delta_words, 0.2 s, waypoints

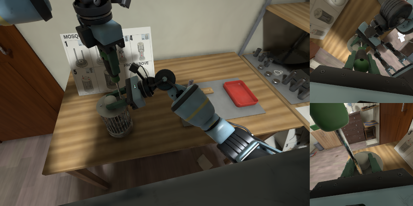R -159 394 314, -93 31 -18, -19 1 98, 40. L -119 243 318, 0 100 1, 66 1 -75, 33. Base. Head -12 52. Camera 1340, 0 79 61, 100 0 0

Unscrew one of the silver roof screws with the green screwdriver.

R right 0 tipaway 0 close 39 L left 1 away 1 tipnear 1 cw 27 close 32 B500500500
